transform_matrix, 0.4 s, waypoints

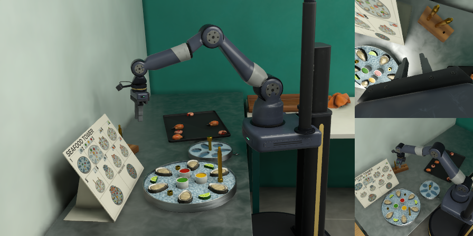R 663 57 224, 10 4 -99, 30 -95 -1, 32. Base. Camera 588 1719 761, -6 -95 -32, -99 8 -7
matrix: 0.947 0.304 0.103 0.663 0.301 -0.953 0.041 0.057 0.110 -0.008 -0.994 0.224; gripper: 0.032
base: 0.000 0.000 0.000

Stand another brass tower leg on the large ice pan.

matrix: 0.942 0.305 0.142 0.764 0.301 -0.952 0.047 -0.043 0.150 -0.002 -0.989 0.190
